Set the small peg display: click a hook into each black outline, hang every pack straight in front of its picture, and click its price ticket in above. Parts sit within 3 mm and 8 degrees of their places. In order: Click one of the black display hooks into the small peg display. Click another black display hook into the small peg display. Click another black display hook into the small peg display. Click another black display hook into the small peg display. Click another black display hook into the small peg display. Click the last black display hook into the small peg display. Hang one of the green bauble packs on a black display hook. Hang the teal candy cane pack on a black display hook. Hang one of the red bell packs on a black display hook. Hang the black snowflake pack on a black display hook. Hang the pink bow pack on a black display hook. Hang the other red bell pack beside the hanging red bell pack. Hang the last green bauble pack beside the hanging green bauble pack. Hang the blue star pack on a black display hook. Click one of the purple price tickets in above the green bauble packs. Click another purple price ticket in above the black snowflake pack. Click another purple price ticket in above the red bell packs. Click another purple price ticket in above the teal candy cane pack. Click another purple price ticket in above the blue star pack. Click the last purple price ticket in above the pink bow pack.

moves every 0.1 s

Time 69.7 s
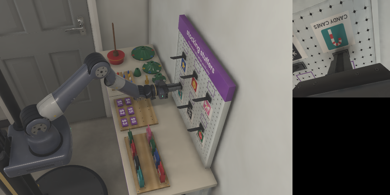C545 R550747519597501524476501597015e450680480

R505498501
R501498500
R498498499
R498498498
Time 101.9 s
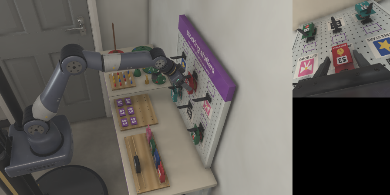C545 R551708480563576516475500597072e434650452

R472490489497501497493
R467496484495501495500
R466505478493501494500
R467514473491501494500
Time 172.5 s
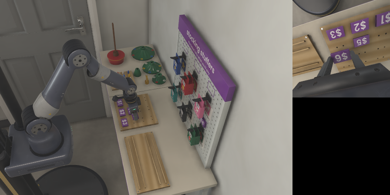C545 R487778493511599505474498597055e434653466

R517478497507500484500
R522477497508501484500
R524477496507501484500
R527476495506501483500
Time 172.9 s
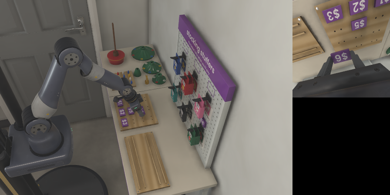C545 R498767491537592516474493596055e428648461

R529475495506501482500
R530475495506501483500
R532474494506502482500
R534475493505502482500
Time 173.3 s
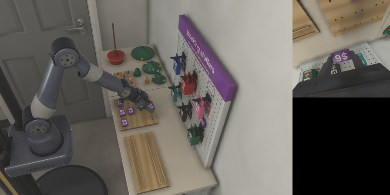C545 R512756489560577523474492596055e426646457

R535475492505502482500
R535475492505502483500
R535475491504502482500
R535477491503502482500
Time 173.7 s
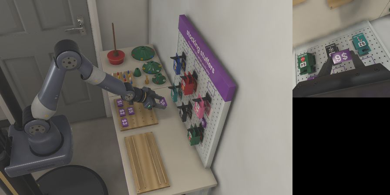C545 R525747486576560525474492596055e429647455

R535478492503502482500
R533480492503502482500
R531481493503502482500
R530483493503502481500
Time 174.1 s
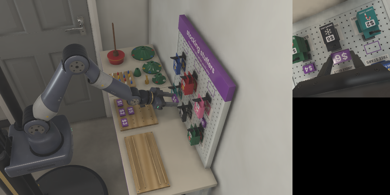C545 R540738483590536525475495597055e436651455

R528486494502501481500
R524491495502501482500
R519495497502501483500
R516498498501501486500
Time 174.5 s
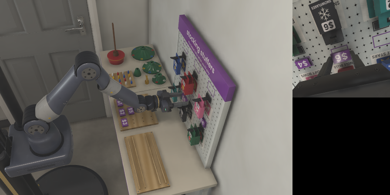C545 R552734482597507524476499597055e445660456

R513500500501500490500
R509500500500500494500
R505500500
hold
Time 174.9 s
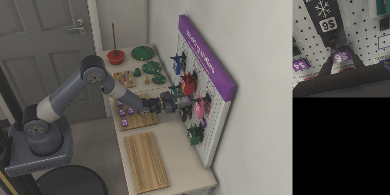C545 R556734482597500524476501597055e450666456

R500499500
hold
hold
R502498500501500499500
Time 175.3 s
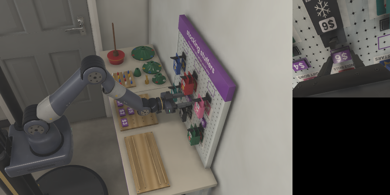C545 R557734482597500524476501597055e450666457

R505498500
R506499500
R505500500
R503499500
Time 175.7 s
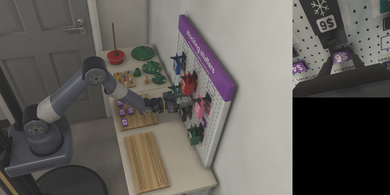C545 R559734482597500524476500597055e451668457

R501499500
hold
hold
R504499501
R509499502
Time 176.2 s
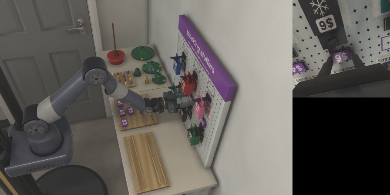C545 R560734483597500524476500597055e452668457

R513499503
R515498503
R511498502
R506498501
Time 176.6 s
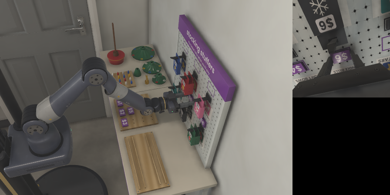C545 R560734483597500524476500597055e452669457

R502498500501500499500
R500498499
R499498499
hold
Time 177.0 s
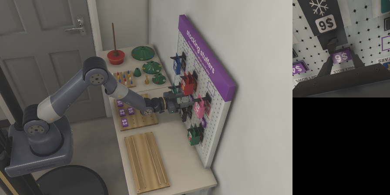C545 R560734483597500524476500597055e452668457

hold
hold
R498498499
R497498499
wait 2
R497498499501500500514
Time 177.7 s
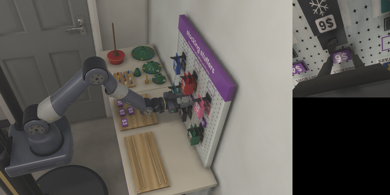C545 R560734483597500524476500597055e452668457

hold
R494500498
R489501497500500500500
R483501496500500503500
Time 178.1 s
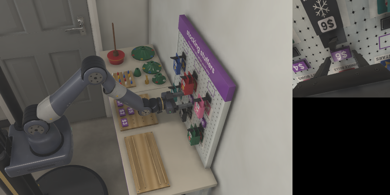C545 R556734482597500524476500597069e451667457

R479503496499500507500
R477505497499500512500
R475509499499499516500
R472512501499499517500
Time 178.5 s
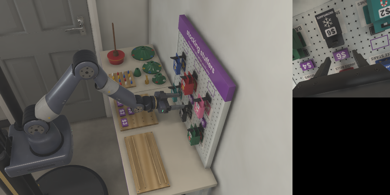C545 R546738481595519524476496597069e444659455

R469514502498499518500
R466516503498499519500
R465517504498499518500
R462519504497498518500
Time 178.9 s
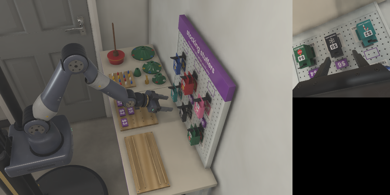C545 R532745483586545525476493597069e435651455

R460520504497498518500
R459520505497498518500
R459521505497498518500
R459521505496498517500
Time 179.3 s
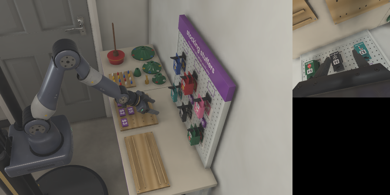C545 R514754485570567524475491596069e428646455

R458521505496498517500
R458522505495498518500
R459522505495498518500
R460521505494498518500
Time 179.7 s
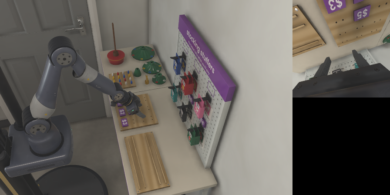C545 R496764487549585520475491596069e424644457

R462520505494498517500
R465519504494498517500
R468519503494498517500
R471518502493499517500
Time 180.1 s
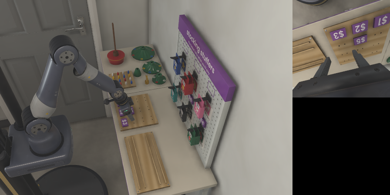C545 R483772489528595514474494596069e424645461

R475516501493500516500
R480514500493500515500
R485511499493500514500
R490508499495501510500
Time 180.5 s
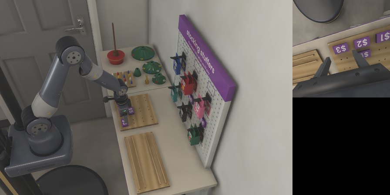C545 R473778489504600502475499597069e428649465

R495504499497501506500
R497501499
R499500499500500501500
hold
